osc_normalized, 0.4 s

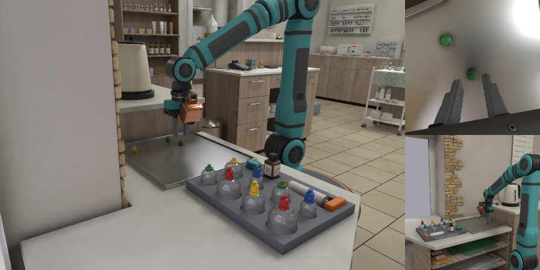R 553 28 773, 0 1 -100, -99 -12 0, 28. Camera 903 1016 1096, -38 -87 -30, -92 40 2

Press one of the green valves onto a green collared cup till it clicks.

[0.002, -0.001, -0.049, 0.000, 0.000, 0.000, 0.50]
